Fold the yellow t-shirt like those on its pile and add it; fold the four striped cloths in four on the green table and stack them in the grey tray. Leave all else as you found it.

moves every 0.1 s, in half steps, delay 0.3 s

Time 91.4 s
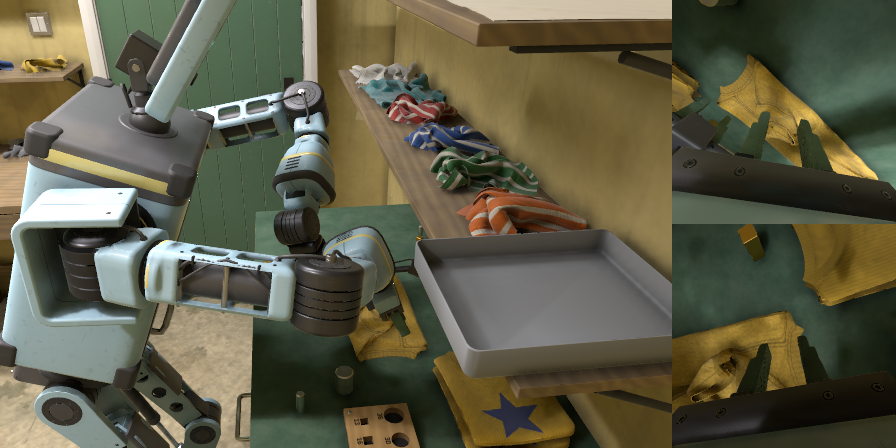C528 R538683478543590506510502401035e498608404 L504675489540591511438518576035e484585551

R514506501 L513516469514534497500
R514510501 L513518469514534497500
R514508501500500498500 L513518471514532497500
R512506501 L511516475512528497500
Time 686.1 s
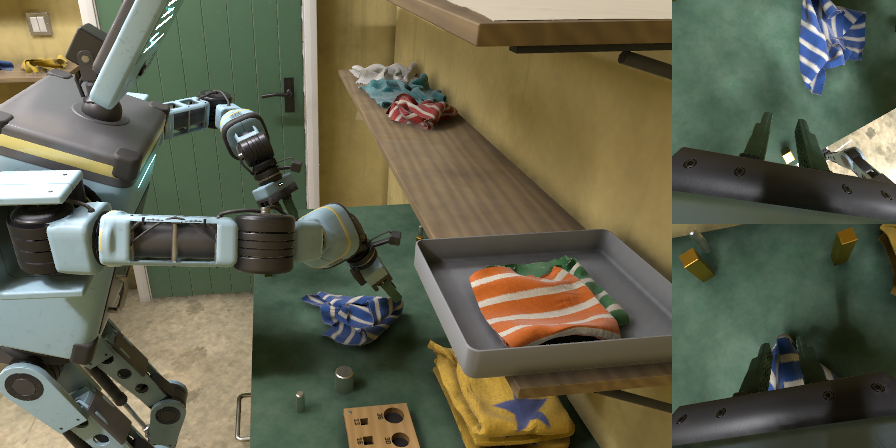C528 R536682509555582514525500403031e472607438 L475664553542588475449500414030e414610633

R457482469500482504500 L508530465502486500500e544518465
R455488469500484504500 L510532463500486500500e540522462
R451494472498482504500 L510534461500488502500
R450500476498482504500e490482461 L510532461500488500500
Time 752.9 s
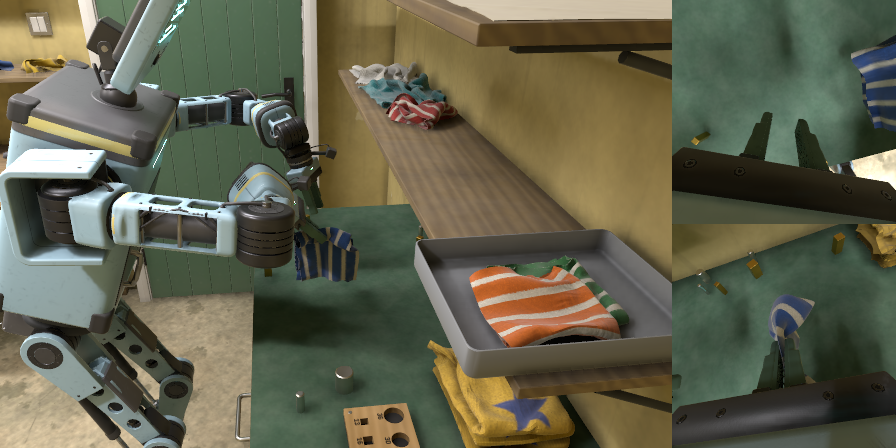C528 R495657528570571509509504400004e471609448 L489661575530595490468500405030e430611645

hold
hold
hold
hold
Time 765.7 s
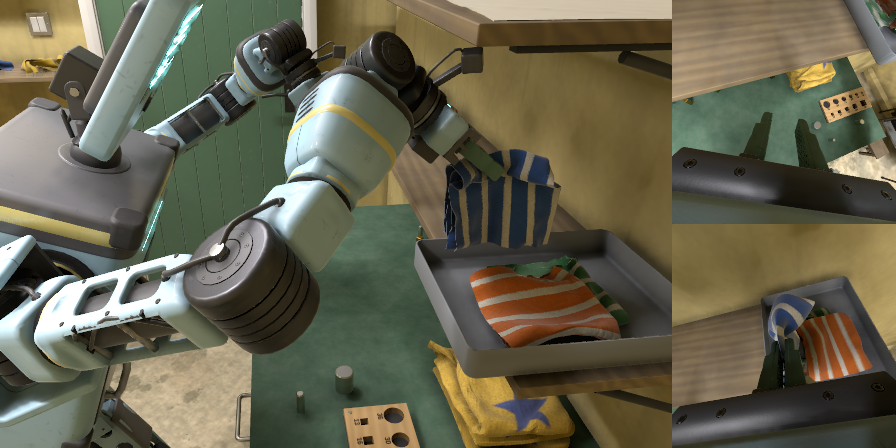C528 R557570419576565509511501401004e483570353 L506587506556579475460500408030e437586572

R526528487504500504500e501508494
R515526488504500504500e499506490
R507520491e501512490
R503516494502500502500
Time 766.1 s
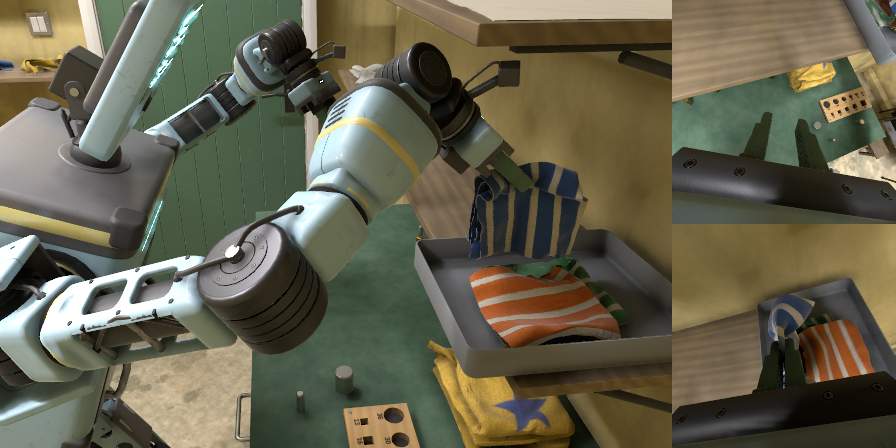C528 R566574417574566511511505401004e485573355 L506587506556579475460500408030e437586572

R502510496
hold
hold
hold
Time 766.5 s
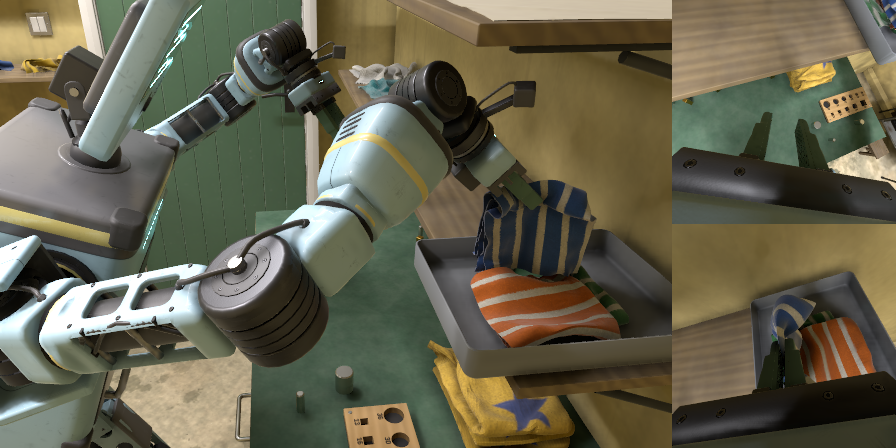C528 R568579415572568512510507401004e485575354 L506587506556579475460500408030e437586572

hold
hold
R500502498
R499504494502500500500
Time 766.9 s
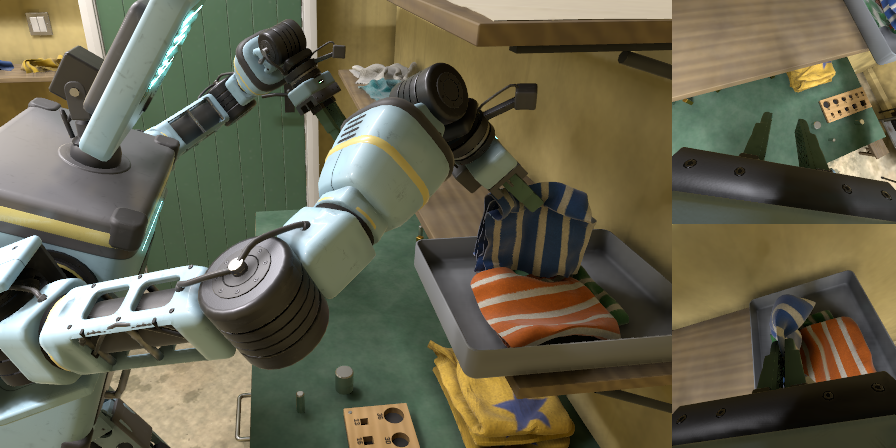C528 R568579415572568512510507401004e485575354 L506587506556579475460500408030e437586572

R500506486
R502508482502498502500
R502510478504498502500
R503514476504500502500
R503518476
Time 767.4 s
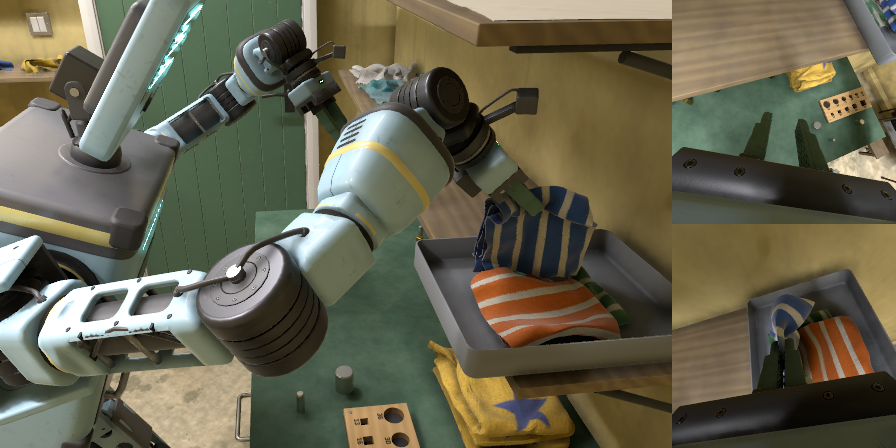C528 R568580413572568513510508401004e484576352 L506587506556579475460500408030e437586572

R502518478502500502500
R503518476
R502518478
R502522478500500502500
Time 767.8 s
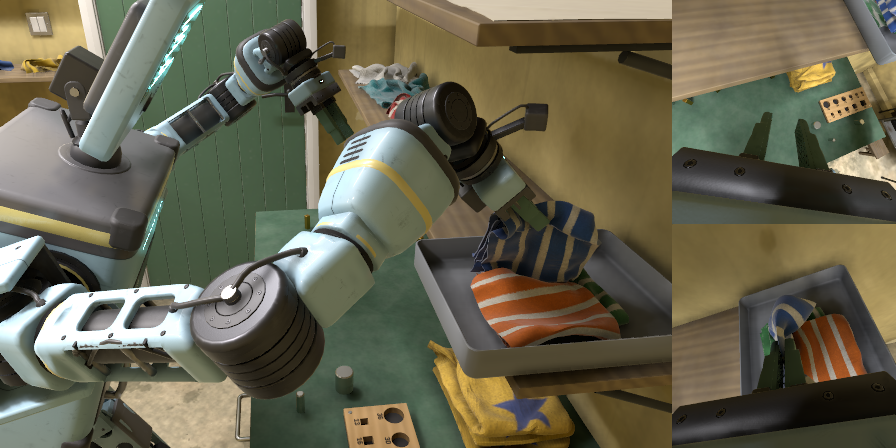C528 R569584408571569515511510401004e484578348 L506587506556579475460500408030e437586572

R502522480
R502522480500500502500
R502524482
R502526484
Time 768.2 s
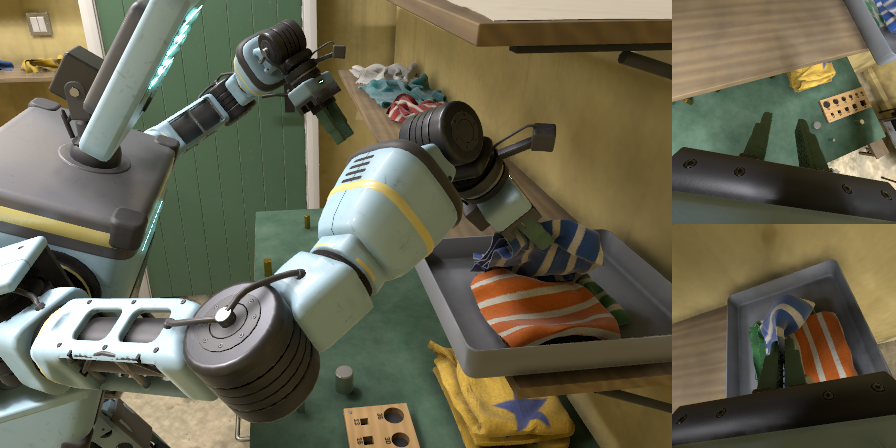C528 R569588403570570515511511401004e483581344 L506587506556579475460500408030e437586572

R502524484498500500500
R502520486
R501518490498500500500
R501514492
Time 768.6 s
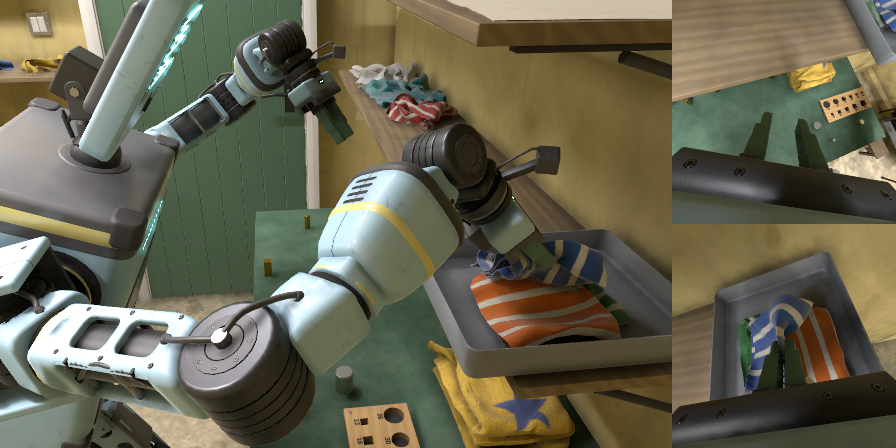C528 R570593399570570515511510401004e482584340 L506587506556579475460500408030e437586572

R501510494
hold
hold
hold
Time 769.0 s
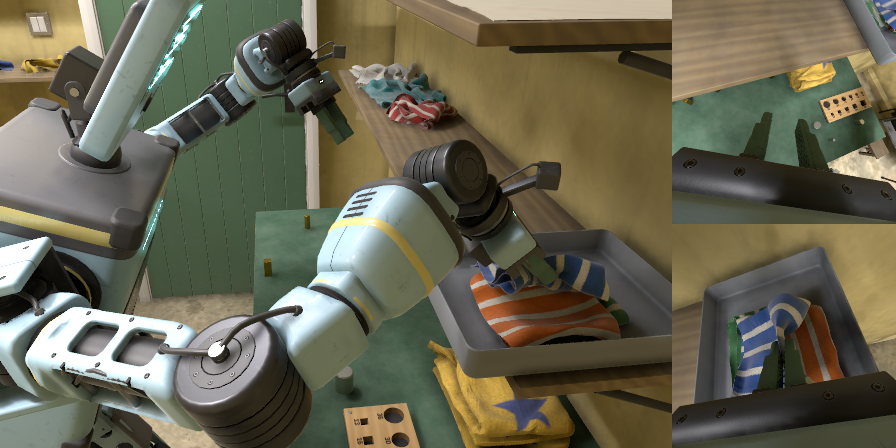C528 R570597397570570514511509401004e481586338 L506587506556579475460500408030e437586572

hold
hold
hold
hold
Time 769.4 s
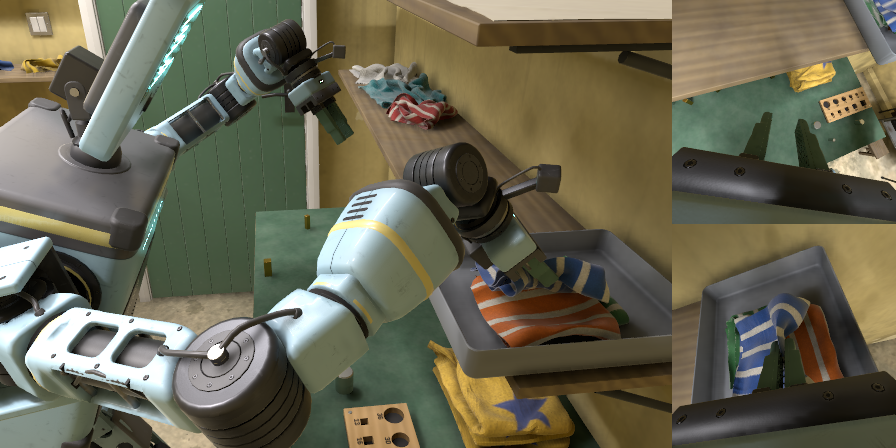C528 R570597396570570514511509401004e481586337 L506587506556579475460500408030e437586572

R500502500
R500506498
R500508496498500500500
R500510496
R500514496
R503516494498498500500
R503514494
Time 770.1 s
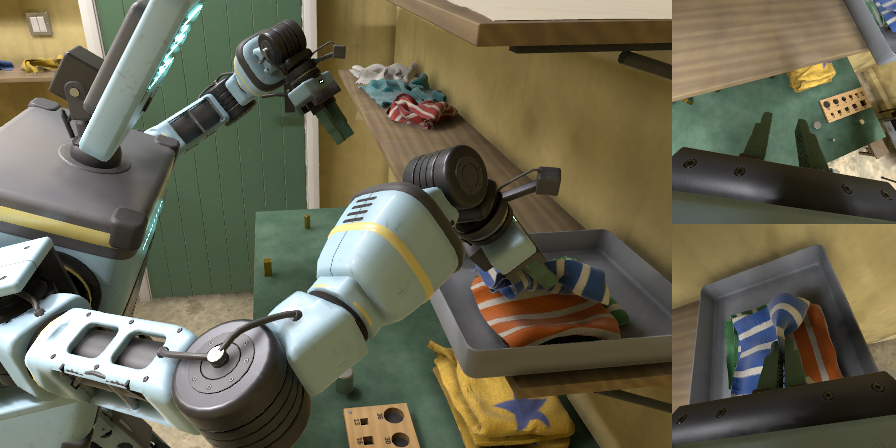C528 R570598396570570513511509401004e481587337 L506587506556579475460500408030e437586572

R501512494
R500508496
R500506498
hold
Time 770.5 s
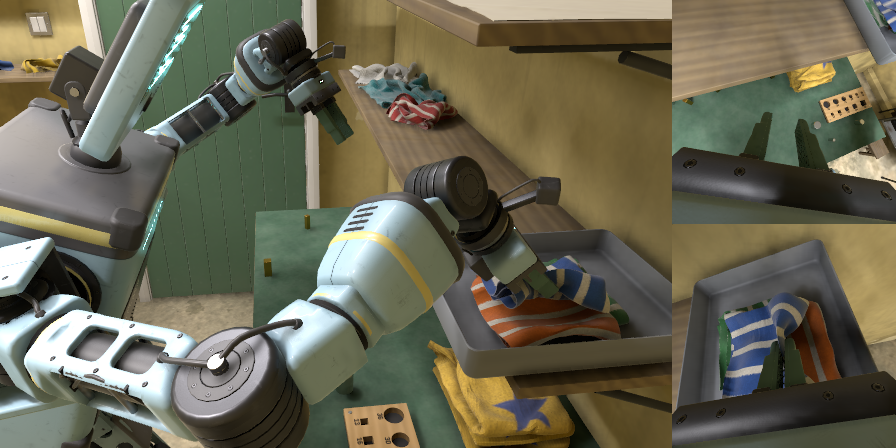C528 R570601395570570513511507401004e481588336 L506587506556579475460500408030e437586572

hold
hold
R500500498498500500500
R500500496498500500510
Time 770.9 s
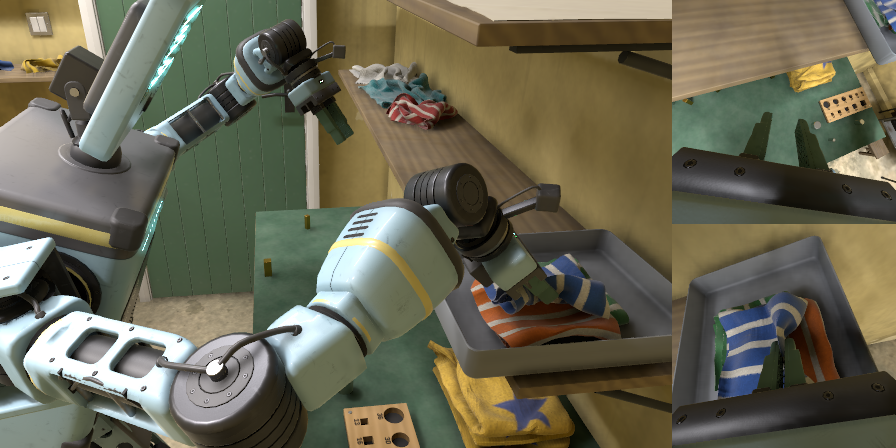C528 R570602394570570513511507401004e481589335 L506587506556579475460500408030e437586572

R500500496498500500508
R501502494498502502518
R501502490496502502500
R501500488496500500515
R502500486496500500500
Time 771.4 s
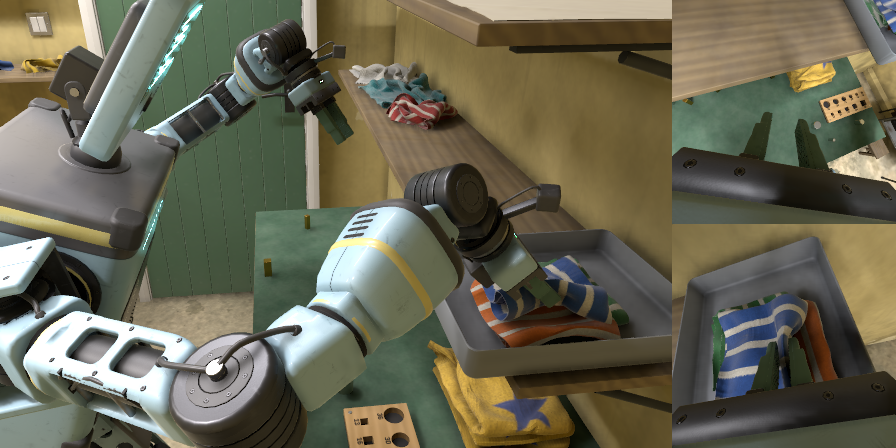C528 R571602394570570512511506401012e481589335 L506587506556579475460500408030e437586572

R499500488496500500510
R501498488496500500500
R501496490496500500507
R501498490
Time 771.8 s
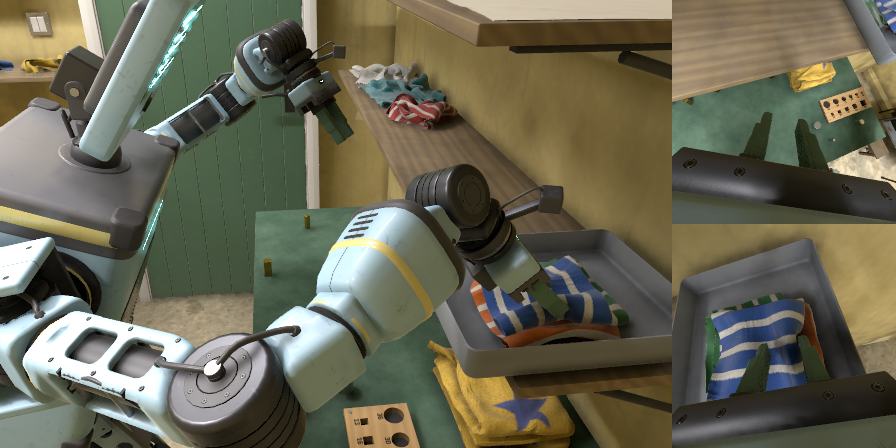C528 R571603391570571510511503401036e480589335 L506587506556579475460500408030e437586572

R501498492498500500503
R501498494498500500500
R500498496
hold
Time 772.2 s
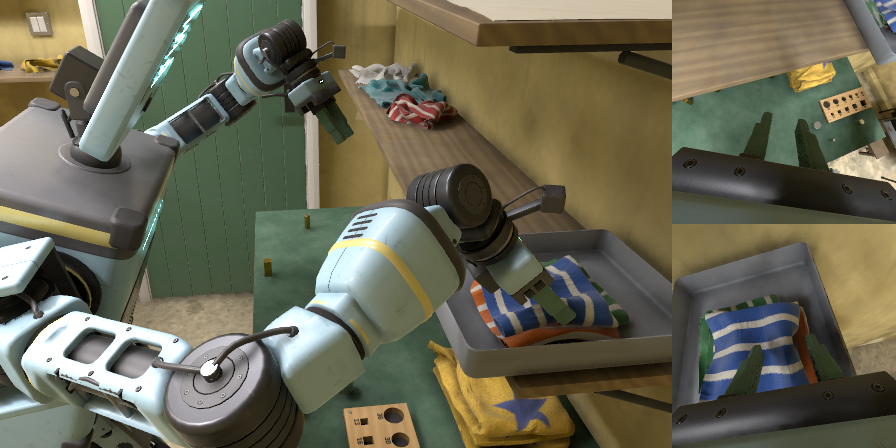C528 R571602389570571508511501401053e480588334 L506587506556579475460500408030e437586572

hold
hold
R500494498
R498484498
R494474499500500498500
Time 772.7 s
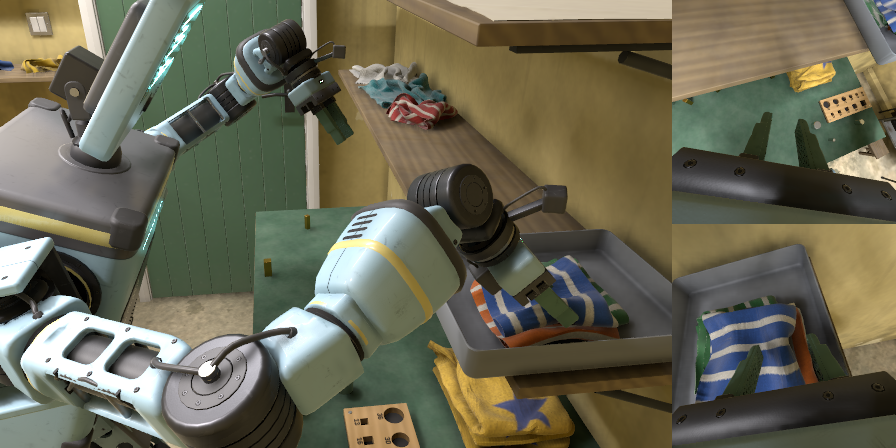C528 R571602388570571507511500401056e480588334 L506587506556579475460500408030e437586572

R492470499500500498503
R486462496500500498500
R482456498500500496497e487476490
R476456501500498496500e489480491
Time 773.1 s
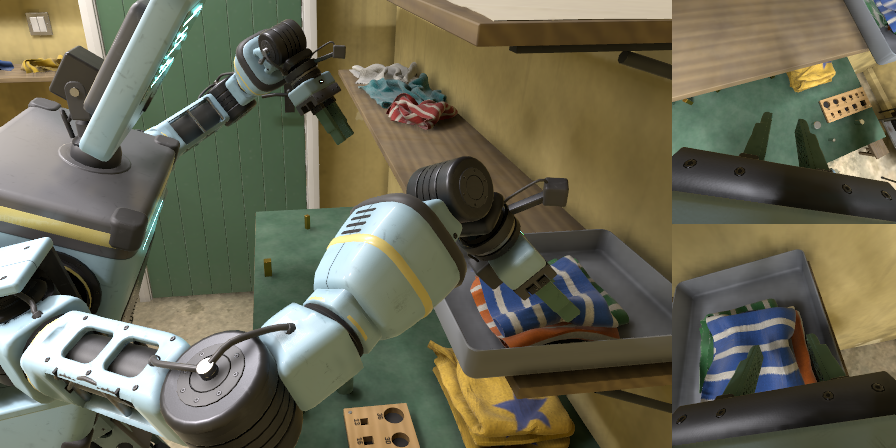C528 R571599388570571508511500401056e479587334 L506587506556579475460500408030e437586572

R469460507500494498496e489482491
R464470512500492498500e489488489
R462466518500494496497
R460482520500496500500
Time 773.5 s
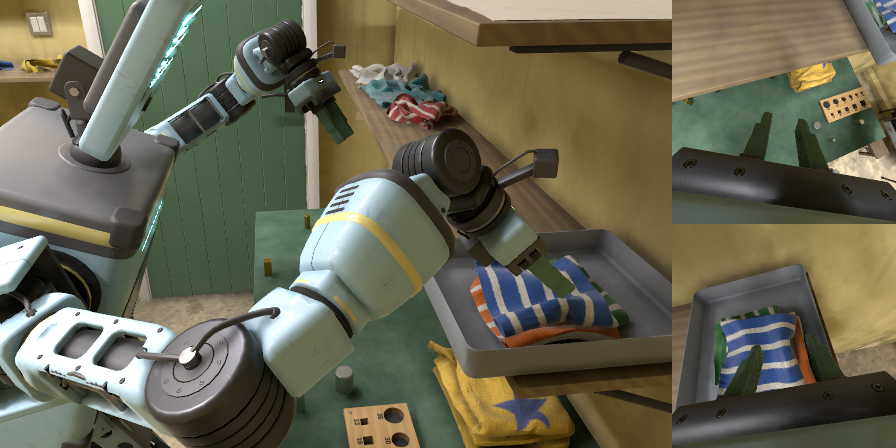C528 R567589388572569508511500401054e478583333 L506587506556579475460500408030e437586572

R459480522500494498500
R463486520
R470492517500498500497
R479494512500498500500
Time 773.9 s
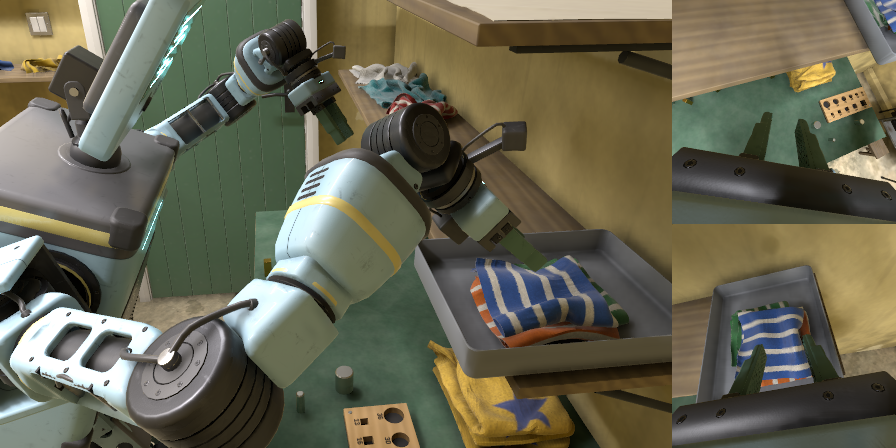C528 R558583391573568512516500401047e475580331 L506587506556579475460500408030e437586572

R485496508500498500500
R491498505
hold
hold
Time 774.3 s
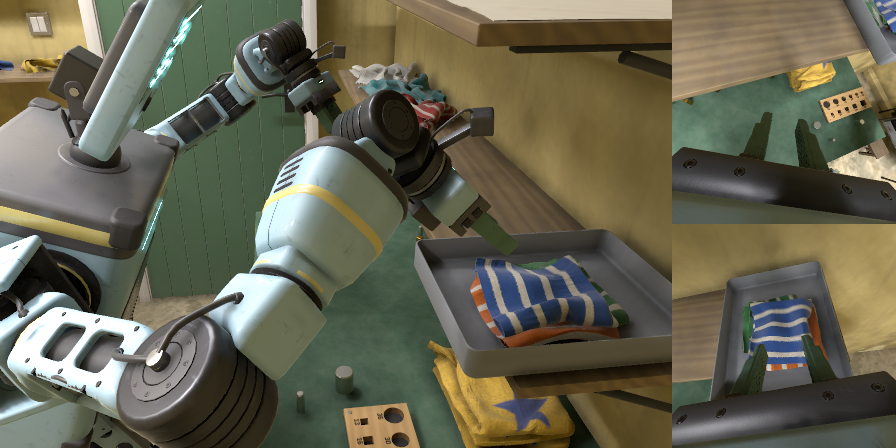C528 R551581395573567513519500402044e474579330 L506587506556579475460500408030e437586572

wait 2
B500502500
B500505500
B500507500
B500509500
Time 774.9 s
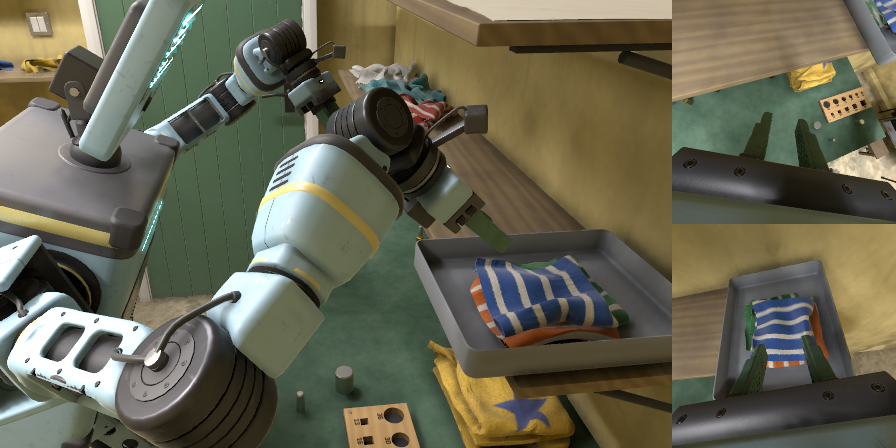C528 R550581395573567514519500402044e474579330 L506587506556579475460500408030e437586572

B500512500
B501514500
B501516501
B500518501
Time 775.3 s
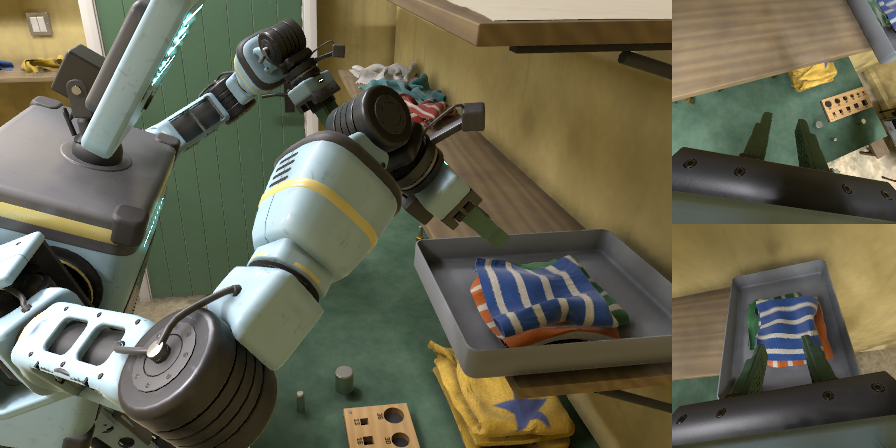C528 R550581398573567514519500402044e474579332 L505587509556579475460500408030e437586575

B500521500
R498500500 B501523500
B501524501
B501526501
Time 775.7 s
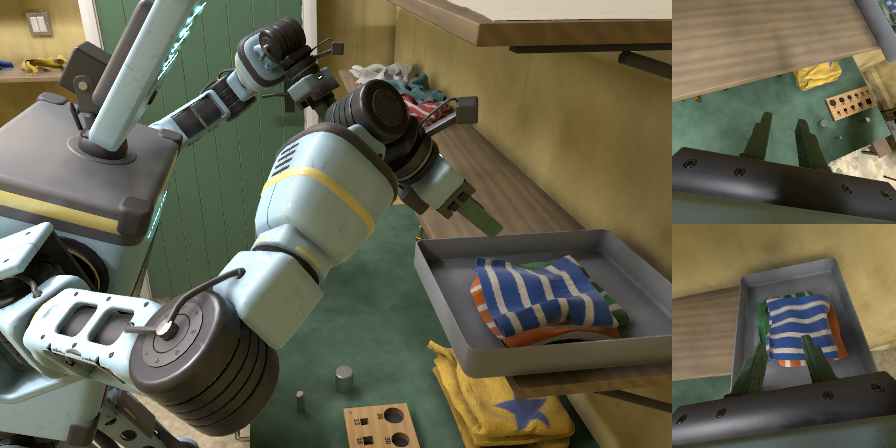C528 R550581405573567514519500402044e474579339 L505587516556579475460500408030e436586582

B501528500
B500529500
B500531501
B501533501
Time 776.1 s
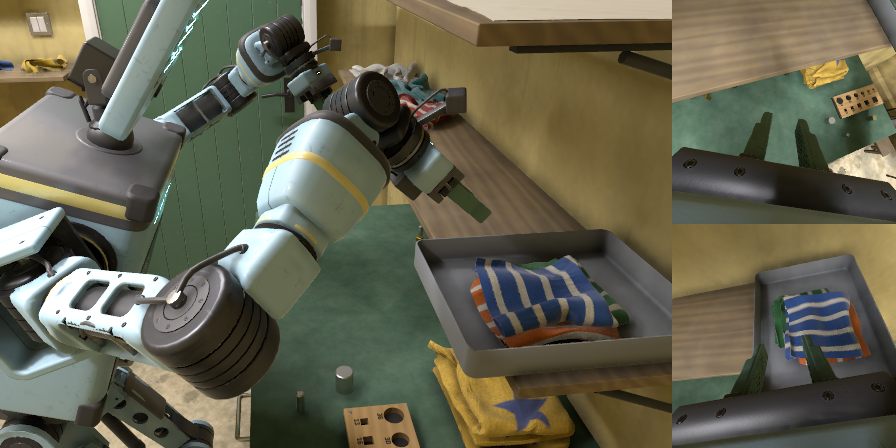C528 R549581416573567514519500402044e473579350 L504587527556579475460500408030e435586593

B501534500
B501535500
B501536501
B501537501
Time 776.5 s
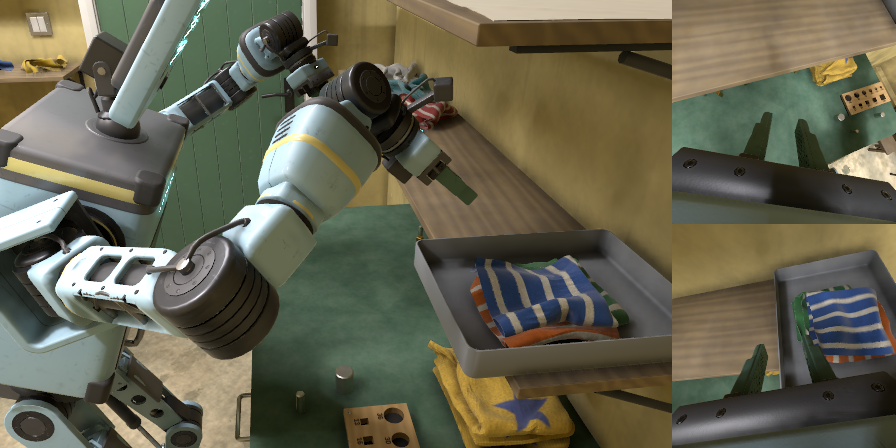C528 R547581430573567514519500402044e472579364 L502587540557579476460500408030e433586607

B501537501
B501538501
B501539501
B501540500
